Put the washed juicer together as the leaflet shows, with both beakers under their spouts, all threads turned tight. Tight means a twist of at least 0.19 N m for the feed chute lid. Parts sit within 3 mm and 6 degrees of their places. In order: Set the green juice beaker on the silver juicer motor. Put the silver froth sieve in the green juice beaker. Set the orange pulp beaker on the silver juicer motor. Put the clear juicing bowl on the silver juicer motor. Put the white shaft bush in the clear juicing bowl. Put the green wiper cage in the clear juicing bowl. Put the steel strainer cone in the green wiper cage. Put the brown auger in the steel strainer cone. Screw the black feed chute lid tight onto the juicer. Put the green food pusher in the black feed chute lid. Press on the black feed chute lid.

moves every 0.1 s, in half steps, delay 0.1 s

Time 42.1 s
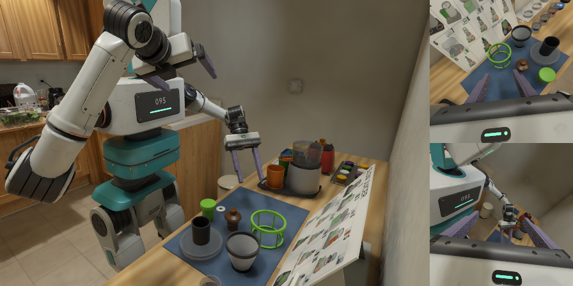C519 R485515418528541587594471484128e427550344 L532602436518578440403504477056e528576547

L434536510534516505500
L439540508532514506500
L446546508532514506500
L453552505532516506500
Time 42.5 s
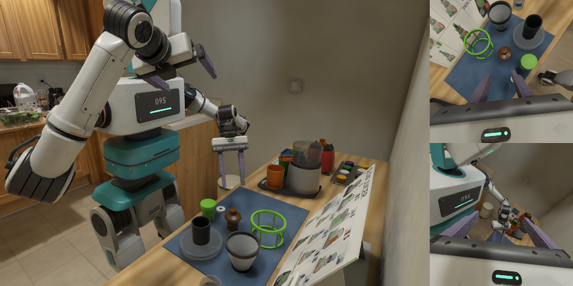C519 R485515418528541587594471484128e427550344 L517609438509591459401505489057e532578532

L465556503532516506500
L473554503529514505500e504500450
L482544502523510505500e507490464
L492530503516508503500e507488477
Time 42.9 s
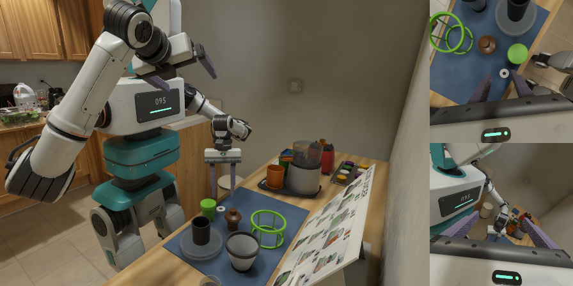C519 R485515418528541587594471484128e427550344 L509621439501598481400502502057e532580519

L496514501e505492490
hold
hold
hold
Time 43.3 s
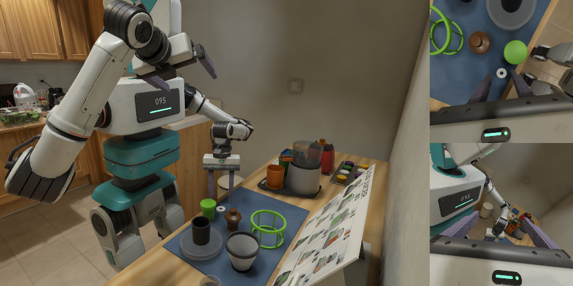C519 R485515418528541587594471484128e426550344 L508625440500599488400500505057e533578516

L502522499
L502542499
L500546500
L500538500
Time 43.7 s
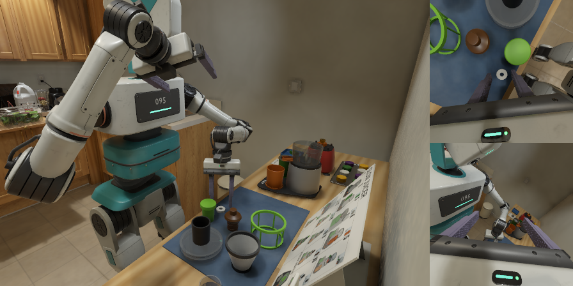C519 R485515418528541587594471484128e426550344 L508631440499599488400500505057e533580517

L500520500
L500506500
hold
hold
L500500500500500500472
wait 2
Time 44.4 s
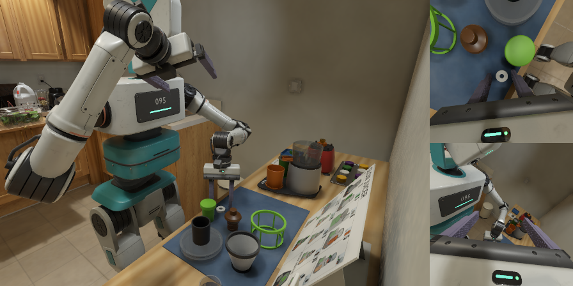C519 R485515418528541587594471484128e426550344 L508635439500599487400500505057e531581518

hold
hold
hold
L501490502500498500500
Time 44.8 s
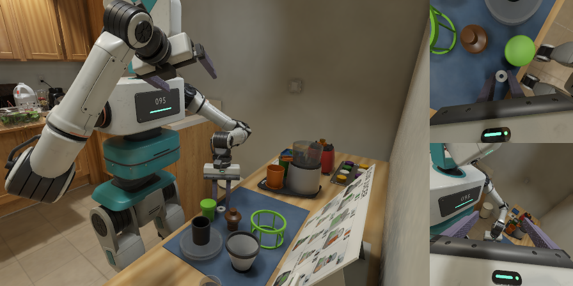C519 R485515418528541587594471484128e426550344 L508635439500599487400500505033e531581518

L503474501500496500500
L514456504500490500500
L530438509501478502500
L548424515501470502500e529448509
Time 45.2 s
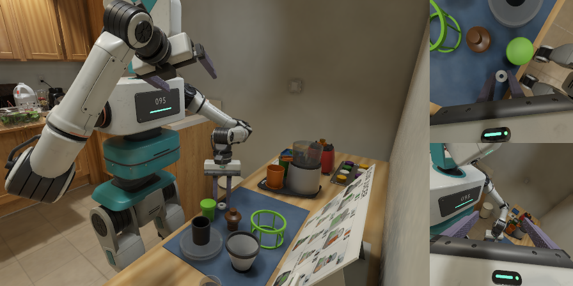C519 R485515418528541587594471484128e426550344 L509629440500599487400500501033e533579518

L558420520502466499500e537426517
L563418523502466499500e536418524
L566422526500466500500e527420531
L571426528500466500500e518430534
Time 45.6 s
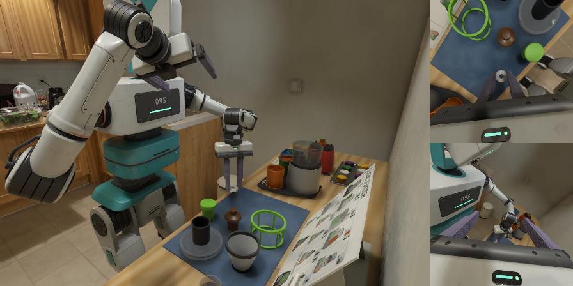C519 R485515418528540587594471484128e426550344 L521612444503599488403500477033e539565522

L574430530500466500500e512432536
L577432533500466500500e507442532
L579438534500466500500e502456531
L583444537502464499500e500454532
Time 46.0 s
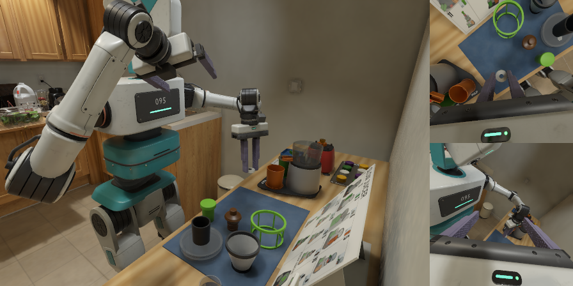C519 R485515418528540587594471484128e426550344 L537596451506599489412500453033e542551530

L584448541502464499500e498454532
L586452542499464498500
L589458543499464498500
L589466543502464499500e498468518
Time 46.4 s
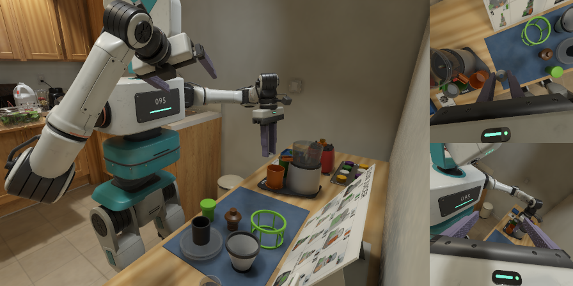C519 R485516418528541587594471484128e426550344 L556584459508599491428499431033e542542536

L590472545502464499500e496468514
L593478549501464497500
L593486550501466497500
L594494552499466498500
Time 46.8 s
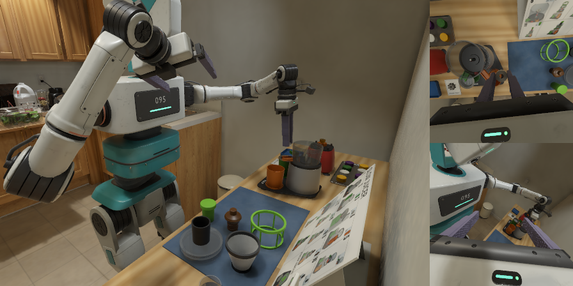C519 R485515418528541587594471484128e426550344 L575578469510599494450500414033e541537539

L594502552499464498500
L581518546501470497500
L560542532501480497500
L536556519501490497500
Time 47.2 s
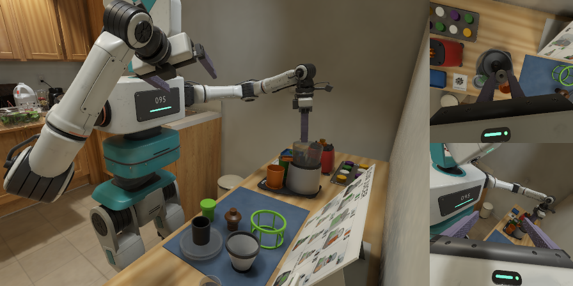C519 R485515418528541587594471484128e426550344 L595579481511599496473499404033e542536538

L515554507501496497500
L503538501
hold
hold
